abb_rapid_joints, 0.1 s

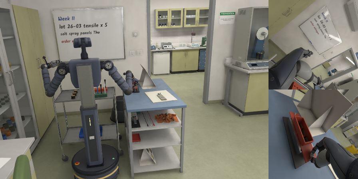R joints -13 32 30 118 12 -89 42, 380 -538 924, 1 0 -100, 57 -83 1, 3, tips 9 34 123, 17 58 125, 7 45 63, -10 43 56, -22 41 51. L joints 16 32 32 118 85 -66 67, 509 327 1279, 36 -93 8, -93 -35 5, 96, tips 15 12 123, 21 -106 124, 4 -106 125, -13 -107 122, -28 -104 102. Torso joints 768. Base. Camera -1978 -177 1661, 94 -14 -31, -16 -99 -4
T_ROB_R: MoveAbsJ [-13.0,31.9,29.8,117.9,12.3,-88.7,41.8], vmax, fine, tool0;
T_ROB_R: g_MoveTo 2.6;
T_ROB_R: Set_thumb [8.8,33.7,123.3];
T_ROB_R: Set_index [16.9,58.1,125.1];
T_ROB_R: Set_middle [6.6,44.6,62.7];
T_ROB_R: Set_ring [-9.8,43.1,55.7];
T_ROB_R: Set_little [-21.8,41.4,51.0];
T_ROB_L: MoveAbsJ [15.9,31.7,32.3,117.8,84.6,-65.9,67.4], vmax, fine, tool0;
T_ROB_L: g_MoveTo 96.0;
T_ROB_L: Set_thumb [15.0,12.0,123.1];
T_ROB_L: Set_index [21.1,-105.6,124.2];
T_ROB_L: Set_middle [4.0,-106.2,125.3];
T_ROB_L: Set_ring [-12.6,-106.9,121.5];
T_ROB_L: Set_little [-28.1,-104.4,102.2];
Set_torso [767.5];
Set_base [0.0,0.0,0.0];

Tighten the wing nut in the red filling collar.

T_ROB_R: MoveAbsJ [-12.9,32.1,29.9,117.9,12.3,-89.2,41.8], vmax, fine, tool0;
T_ROB_R: g_MoveTo 0.0;
T_ROB_R: Set_thumb [26.8,67.7,107.3];
T_ROB_R: Set_index [22.1,28.2,109.8];
T_ROB_R: Set_middle [6.6,44.6,62.6];
T_ROB_R: Set_ring [-9.9,43.7,55.3];
T_ROB_R: Set_little [-21.4,41.4,51.0];
T_ROB_L: MoveAbsJ [15.8,31.7,32.4,118.0,84.6,-66.0,67.4], vmax, fine, tool0;
